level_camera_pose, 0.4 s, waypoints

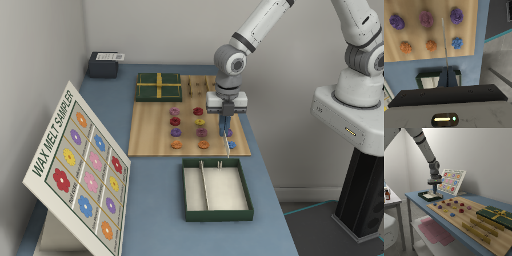R 120 623 1025, 1 100 1, 100 -1 7, 1. Base. Camera 721, 2 51 86, 100 -4 0
R530656506501600501600499507001 B500500500

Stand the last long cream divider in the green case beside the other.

R530659466500600500600500507000
